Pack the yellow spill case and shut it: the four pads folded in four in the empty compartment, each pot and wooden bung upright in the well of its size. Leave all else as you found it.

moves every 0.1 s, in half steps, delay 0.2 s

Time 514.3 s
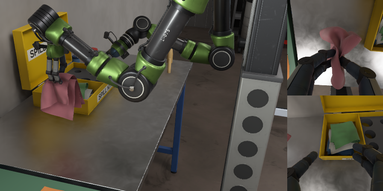C526 R459630587430570514519500598072t500455646i512544647m488544647e583612579 L430623530497600501527500596000t500509644i512494646m488494646e500604488

hold
hold
B500498500
B501492500
B503483500
B505474500
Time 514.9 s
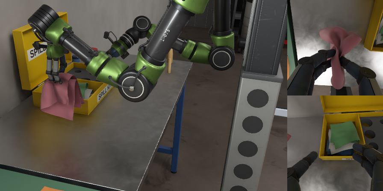C526 R459630588430570515520499598072t500455646i512544647m488544647e584612580 L430623531497600501527499596000t500509644i512494646m488494646e501604489

B506466500
B507458500
B508451500
B509446500
B510442500
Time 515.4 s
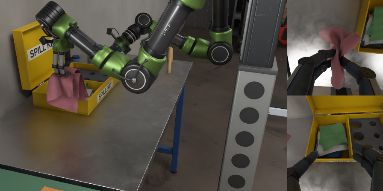C526 R462630611430570514520499598072t500455646i512544647m488544647e586612600 L432623554497600501527500596000t500509644i512494646m488494646e503604510

B511438500
B511435500
B511433500
B511433500
B511434500
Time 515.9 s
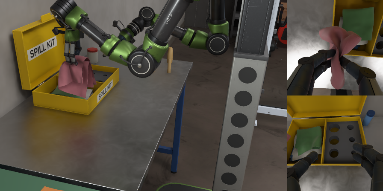C526 R465630642430570514520499598072t500455646i512544647m488544647e590612635 L436623586497600501527500596000t500509644i512494646m488494646e507604544

B511436500
B511440501
B510445501
B508450500
B507456500
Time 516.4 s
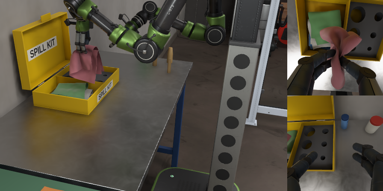C526 R469630677430570514519500598072t500455646i512544647m488544647e593612669 L439623620497600501527500596000t500509644i512494646m488494646e510604578

B506464500
B505472500
B503480500
B502489500
hold
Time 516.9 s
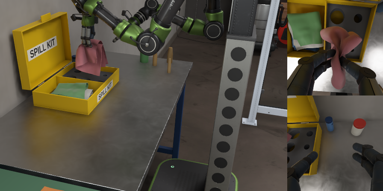C526 R471630696430570514519500598072t500455646i512544647m488544647e595612687 L442623639497600501527500596000t500509644i512494646m488494646e513604596

hold
hold
hold
L503498504
hold
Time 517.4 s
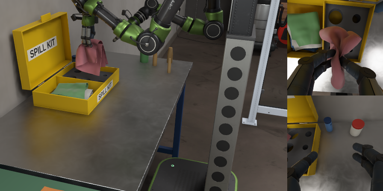C526 R471630695430570514519499598072t500455646i512544647m488544647e595612688 L442623638497600501527500596000t500509644i512494646m488494646e512604597

hold
hold
hold
hold
hold
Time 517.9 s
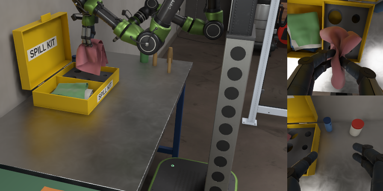C526 R471630696430570514519500598072t500455646i512544647m488544647e595612688 L442623639497600501527500596000t500509644i512494646m488494646e512604597

L502498498
L497498484498498502500
L489498468497496505500
L480500441496492509500
L474500422495490513500
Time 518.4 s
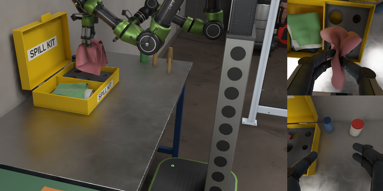C526 R471630696430570514519500598072t500455646i512544647m488544647e595612688 L441623637496600500526501597000t500509644i512494646m488494646e513605597

L469500408493488514500
L468498405491488516500
L468498403491488516500
L468498403491488516500
L468498403490490512500
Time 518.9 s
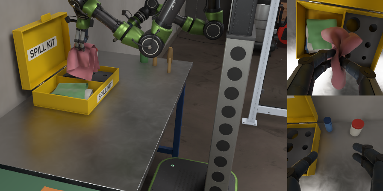C526 R471630696430570514519500598072t500455646i512544647m488544647e595612688 L434623619486599495518507598000t500509644i512494646m488494646e514606591

L466500403492492510500
L466500403493494508500
L466502403493494508500
L468502403495496507500
L468504403495496507500
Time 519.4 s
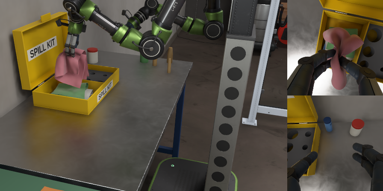C526 R471630696430570514519500598072t500455646i512544647m488544647e595612688 L426623599480597489512513598000t500508644i512494646m488494646e512605586

L469504402495496505500
L469506402495496505500
L471508402495498503500
L474512405
L481512418496500501500
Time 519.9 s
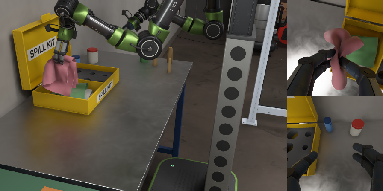C526 R471630696430570514519500598072t500455646i512544647m488544647e595612688 L419624578476596486508516598000t500508644i512494646m488494646e508603579

L487508435
L494504460
L498500482498500502500
hold
hold
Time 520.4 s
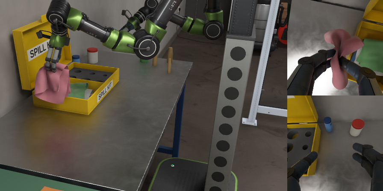C526 R471630696430570514519499598072t500455646i512544647m488544647e595612688 L415626566476596485509518598000t500508644i512494646m488494646e506601575

L504504507498500500500
L505510515498502498500
L507518525497504496500
L511522532497506495500
L512526540497508495500
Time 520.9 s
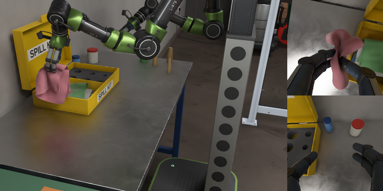C526 R471630696430570514519499598072t500455646i512544647m488544647e595612688 L416629568477596484510519598000t500508644i512494646m488494646e506602576

L513526542496508493500
L515526544496508493500
L514522546498508492500
L516520546499506494500
L514518546500506492500
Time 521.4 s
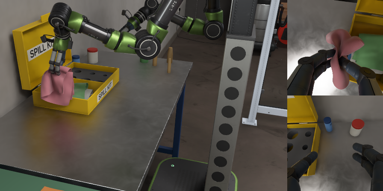C526 R471630696430570514519499598072t500455646i512544647m488544647e595612688 L418634577481597483516521596000t500508644i512494646m488494646e508603579

L516516546500506492500
L514514548500508492500
L514514548500508492500
L514514548500508492500
L516516548502506491500
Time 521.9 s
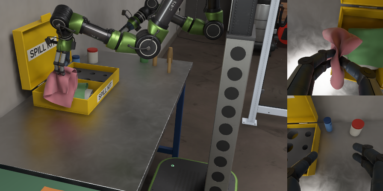C526 R471630696430570514519499598072t500455646i512544647m488544647e595612688 L421638587486598483522520596000t500508644i512494646m488494646e508603583

L516516548503504493500
L516520546505504493500
L513520544505504493500
L513522544507504492500
L513522544507502492500
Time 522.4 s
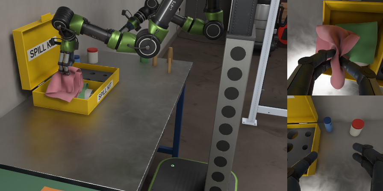C526 R471630696430570514519499598072t500455646i512544647m488544647e595612688 L424642595490598485526517595000t500508644i512494646m488494646e509604585

L513526542507502492500
L512526540507502492500
L514528540509502494500
L512530538509502494500
L514532536509500494500
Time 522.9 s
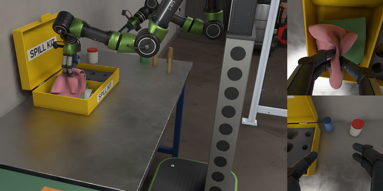C526 R471630696430570514519499598072t500455646i512544647m488544647e595612688 L426648605496599491528510595000t500508644i512494646m488494646e509604588

L511534534509500496500
L510538531509500496500
L510540527511500496500
L508536521509500496500
L505528513508500498500
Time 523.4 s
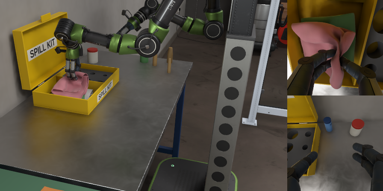C526 R471630696430570514519499598072t500455646i512544647m488544647e595612688 L428656612500600498529502596000t500508644i512494646m488494646e509604589

L504516507
hold
hold
hold
L502504502t500478488m500518491
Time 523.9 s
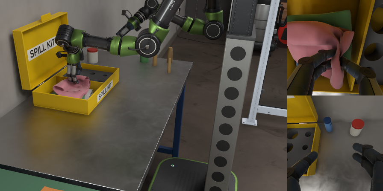C526 R471630696430570514519499598072t500455646i512544647m488544647e595612688 L429659613500600500529500596000t500508644i512494646m488494646e510604589

L503508504t500487493i500510495m500509495
L503510504t500504499i500494499m500493499
L502508502t500517501i500482500m500482500
L502506500t500519502i500480501m500480501
Lt500517502i500483501m500483501
L502500498t500507501i500492501m500493501
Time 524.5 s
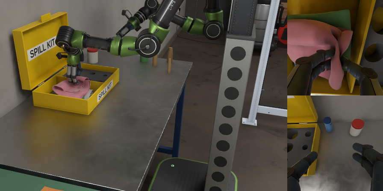C526 R471630696430570514519500598072t500455646i512544647m488544647e595612688 L429661614500600500529500596022t500521645i512481646m488481646e510604589

L501498496i500498500m500498500
L501498496t500499500
L501498496
L499498496
L499496496
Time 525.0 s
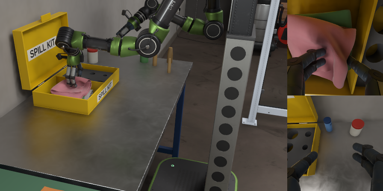C526 R471630696430570514519499598072t500455646i512544647m488544647e595612688 L429661613500600500529500596036t500527646i512474647m488474647e510604588

L501496496
L502496498
L502496498
hold
hold
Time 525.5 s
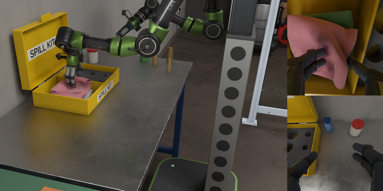C526 R471630696430570514519499598072t500455646i512544647m488544647e595612688 L428660612500600500529500596036t500527646i512474647m488474646e509604588

hold
L502492500
L502484500
L502472500
L502464502
L502458502
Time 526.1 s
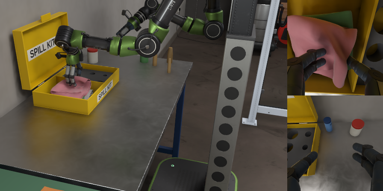C526 R471630696430570514519499598072t500455646i512544647m488544647e595612688 L428658612500600500529500596036t500527646i512474647m488474646e509604588

L502456502
L502456500500496500500
L502460500502492500500
L504464497506480501500
L504468497509470502500
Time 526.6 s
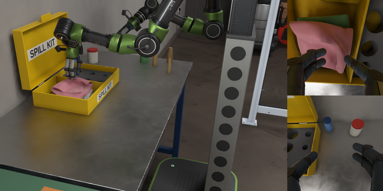C526 R471630696430570514519500598072t500455646i512544647m488544647e595612688 L428649612500600501526499597036t500527646i512474647m488474646e509604588

L504472497509462504500
L504472497511460506500
L505474497511458506500
L505476497511458504500
L505478497511458504500
